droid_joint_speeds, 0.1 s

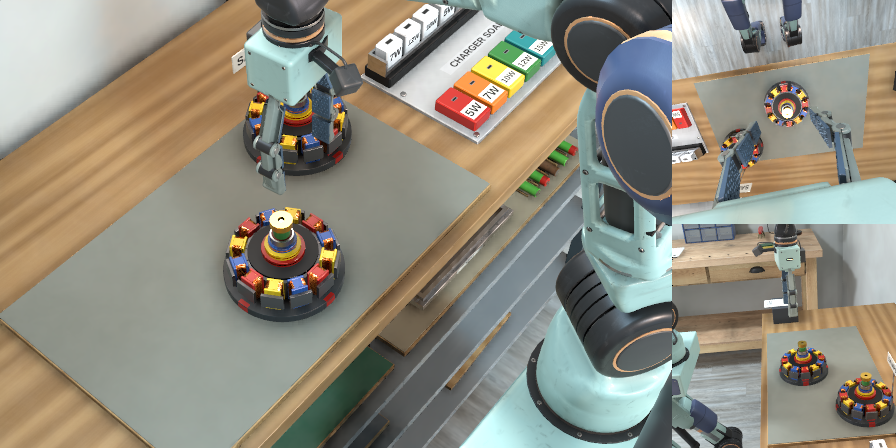R joints -55 7 -54 107 6 69 172, 429 36 265, 0 0 -100, -11 99 0, 86. Torso joints 308. Base. Camera -117 623 1106, 41 -49 -77, -77 -64 0

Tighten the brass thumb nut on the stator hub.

done
